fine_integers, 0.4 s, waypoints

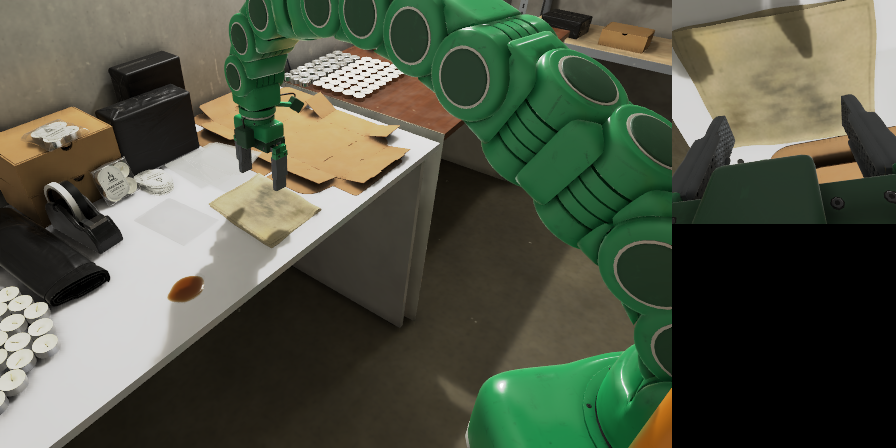R 689 459 835, -4 2 -100, 74 67 -2, 94. Camera -197 413 1398, 78 -9 -62, -12 -99 1
68885,45890,83462,-12627,-28254,-30,9400

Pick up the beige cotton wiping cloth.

68881,46154,78981,-12957,-28648,155,9400
